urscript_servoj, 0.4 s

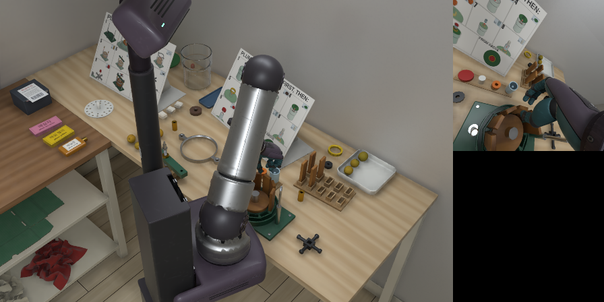R joints -40 37 18 120 85 -34 -48, 363 316 158, -4 0 -100, 99 12 -4, 19, tips 15 29 125, 23 63 125, 6 64 125, -10 40 66, -22 39 59. Torso joints 747. Base. Camera -295 -740 1391, 32 66 -68, 90 -43 1
servoj([-0.6927, 0.6378, 0.3088, 2.0947, 1.4858, -0.5906, -0.8318])
rq_move(204)
set_thumb([0.015, 0.029, 0.125])
set_index([0.023, 0.063, 0.125])
set_middle([0.006, 0.064, 0.125])
set_ring([-0.010, 0.040, 0.066])
set_little([-0.022, 0.039, 0.059])
set_torso([0.747])
set_base([0.000, 0.000, 0.0000])

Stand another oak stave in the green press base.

servoj([-0.5182, 0.6428, 0.2978, 2.0962, 0.9942, -0.3568, -0.8286])
set_index([0.023, 0.063, 0.126])
set_little([-0.021, 0.039, 0.059])
set_base([0.000, 0.000, -0.0002])
